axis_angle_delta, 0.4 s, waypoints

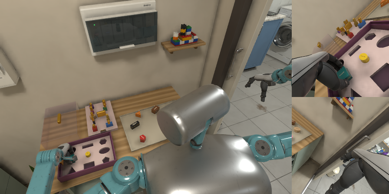R 398 -463 256, 0 0 -100, 100 0 0, 96, tips 15 -12 123, 21 106 124, 4 106 125. L 351 538 35, 0 -1 -100, -99 -13 0, 32, tips 16 -23 124, 24 -70 125, 6 -69 125. Base. Camera -146 208 826, 74 -12 -66, -19 -98 -3

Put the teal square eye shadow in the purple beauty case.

right position: 0.0 0.0 0.0
left position: 0.0 0.0 -0.3; gripper: 1.7; thumb: 0.1 -0.8 -0.2; index: 0.0 0.3 -0.1; middle: 0.0 0.3 -0.1
base: 0.0 0.0 0.0
